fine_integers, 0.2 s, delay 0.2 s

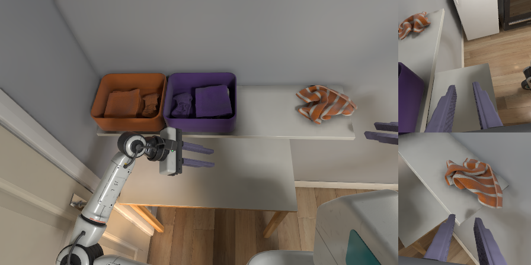R 515 -243 1180, 55 41 -73, 66 -75 8, 35. L 421 259 1158, 18 -72 -67, -98 -8 -18, 31. Base. Camera 61 202 1923, 51 11 -86, 6 -99 -8
51456,-24296,117952,-25647,-10220,-10530,3518,42106,25896,115798,17943,-17989,9745,3108,0,0,0

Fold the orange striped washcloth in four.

54692,-25398,118751,-27028,-7725,-10158,3570,41556,25363,110017,16432,-16464,9785,3108,11,0,-1
